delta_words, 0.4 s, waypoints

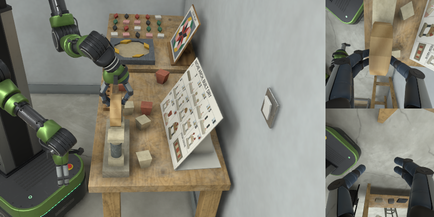R -324 1037 863, -6 99 -9, 38 -6 -92, 65, tips 0 -42 145, 12 40 146, -12 40 146. L -122 762 994, -2 100 0, 100 2 7, 35, tips 0 26 145, 12 -26 146, -12 -26 146. Base. Camera 1772, 4 62 78, 100 -7 0

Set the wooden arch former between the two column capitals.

R right 0 open 1t500500500i500500500m500500500 L left 1 down 11 tipaway 0 close 15t500486496i500512497m500513497 B500500500
